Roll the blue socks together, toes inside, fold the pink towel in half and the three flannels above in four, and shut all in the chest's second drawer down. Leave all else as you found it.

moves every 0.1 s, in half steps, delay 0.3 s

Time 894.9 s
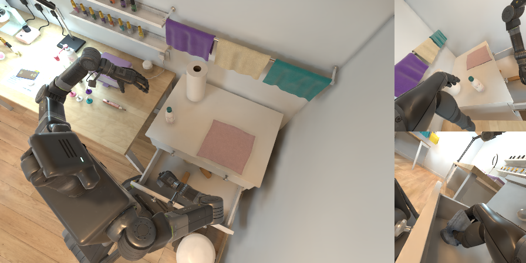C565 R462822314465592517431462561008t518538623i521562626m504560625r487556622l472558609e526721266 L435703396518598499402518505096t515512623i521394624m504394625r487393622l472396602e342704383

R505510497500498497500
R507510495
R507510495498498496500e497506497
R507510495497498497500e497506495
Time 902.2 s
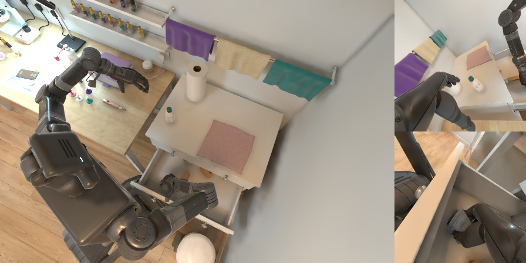C565 R471839309506599487420513559008t518537623i521561625m504560624r487556622l472558609e519720281 L435703396518598499402518505096t515512623i521394624m504394625r487393622l472396602e342704383

R492504504493498487500e479504519
R495504503493500489500e486504511
R501498498500500500500e500500500
R504500495t499512496
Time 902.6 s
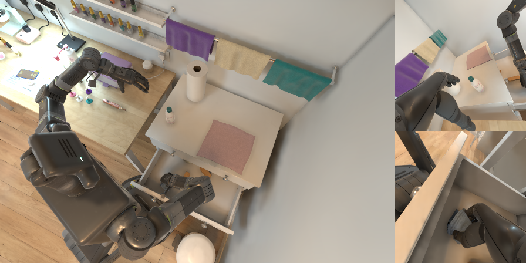C565 R470839309517597481422525558008t518537623i521561625m504559624r487556622l472558609e515720286 L435703395518598499402518505096t515512623i521394624m504394625r487393622l472396602e343704383

hold
R501502498
hold
hold
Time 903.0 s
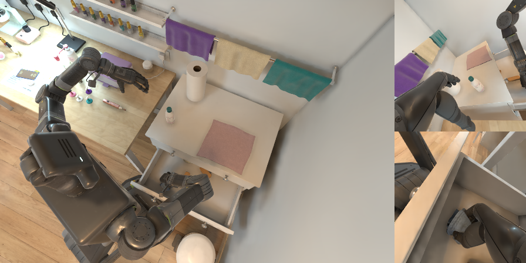C565 R470839310520596479423528557008t518537623i521560625m504559624r487556622l472558609e515719287 L435703396518598499402518505096t515512623i521394624m504394625r487393622l472396602e342704383

R497502500500502503500
R493502505505502507500t498508498i499495499m501499500r500502500l500501500
R491500505510502513500t498497500i500503500m500506501r500508500l500507500e510514472
R491498505513500519500t498495501m500504501e517516463
R493498505516500521500t498489500i500508500m500509500r500508499l500508500e515514466
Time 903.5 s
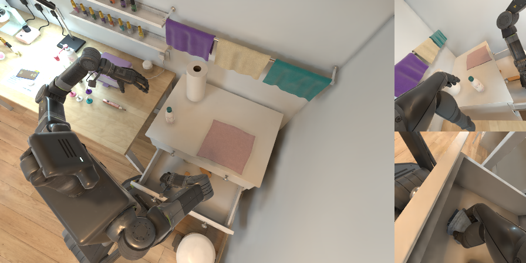C565 R470839310519596479423528557008t518537623i521560625m504559624r487556622l472558609e514719288 L435703396518598499402518505096t515512623i521394624m504394625r487393622l472396602e342704383

R496498505516500521500t498494500i500504500m500503500r500503500l500504500
R500496500515500520500t499491500i500506500m500508500r500507500l500508500
R500496497512500517500t500490500i500509500m500510500r500510500l500511500
R501498498508500512500t500487500i500514500m500514500r501510500l501512500
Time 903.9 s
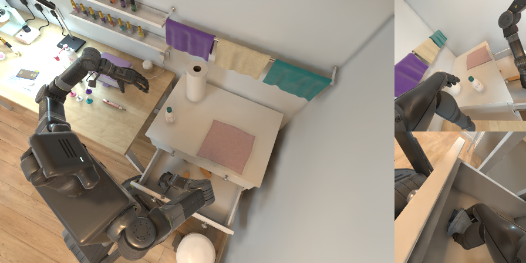C565 R468839311509599487421515559020t516530624i521564625m504564625r487564622l472565609e517722282 L435703395518598499402518505096t515512623i521394624m504394625r487393622l472396602e343704383

Rt500485500i500516500m500515500r500515500l500516499
Rt500483500i500517500m500516500r500518500l500517498
Rt500482500i500517500m500517500r500519499l500516496
R501498498t501487500i500516499m500516500r500518500l500513495
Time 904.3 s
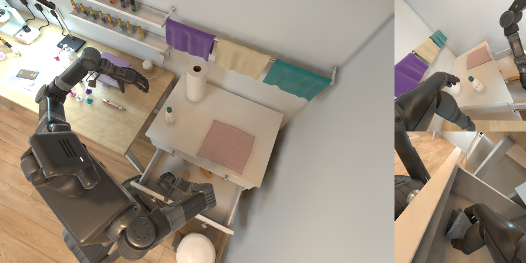C565 R467839312498600495420501560044t515518624i521576625m504577625r488574622l472578610e518723279 L435703396518598499402518505096t515512623i521394624m504394625r487393622l472396602e342704383

Rt500489499m500511500r500512500
Ri500505500
hold
hold
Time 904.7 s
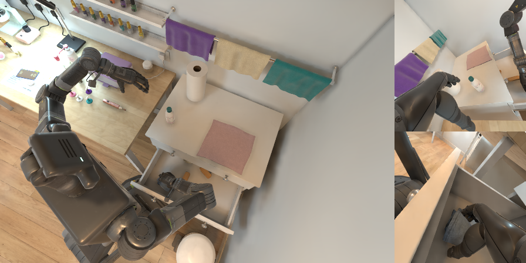C565 R467839312497600495420500560087t515496624i521599625m504598625r488598622l472599605e518723279 L435703396518598499402518505096t515512623i521394624m504394625r487393622l472396602e342704383

R498488499502502501500
R498476499
R500462500503504503500
R502450501505504504500t500504501i500496500m500497500r500498500l500498501
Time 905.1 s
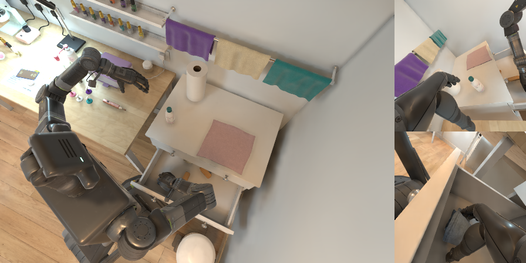C565 R467839312497600495420500560096t515490624i521604625m504603625r488603622l472601604e518723279 L435703396518598499402518505096t515512623i521394624m504394625r487393622l472396602e342704383

R502438501506506505500t500506502i500497501m500499500r500494500l500496502
R503426500507510508500t501511502i500496501m500498500r500497500l500499501
R508420499507518508500t500501500i500499500
R517418498507526511500t500503500i500497500m500498500
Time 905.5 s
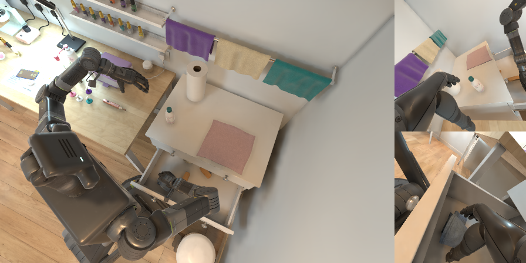C565 R467833312495600497421498562096t515491624i521602625m504603625r488603622l472601604e523720274 L435703396518598499402518505096t515512623i521394624m504394625r487393622l472396602e342704383

R525422497507530511500t500507501i500495500m500497500
R531424497505530509500t500501500i500501500m500499500r500497500l500498501
R534426496505530507500t500509501i500496501m500496501r500495500l500496502
R537428496502530504500t500498498i500498499m500495500r500496500l500499501
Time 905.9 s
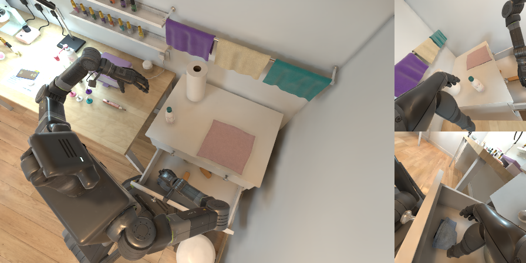C565 R468818312490600502429492570087t515497625i521598626m504601625r488600622l472599605e532717259 L435703396518598499402518505096t515512623i521394624m504394625r487393622l472396602e342704383

R541432494500530503500t500503500i500497500m500498500l500498501
R545434495500528503500t500494499i500503499m500499500
R543442494500526503500t500496499i500501499m500499500
R538454495499522502500
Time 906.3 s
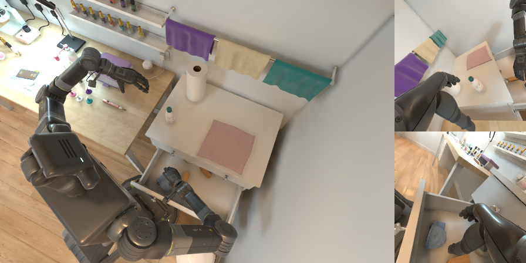C565 R474803312487599508445486582075t515504626i521594626m504596626r488596622l472597606e535715239 L435703395518598499402518505096t515512623i521394624m504394625r487393622l472396602e342704383

R529466495499516502500i500499500
R523474498500512500500
R511486499
hold
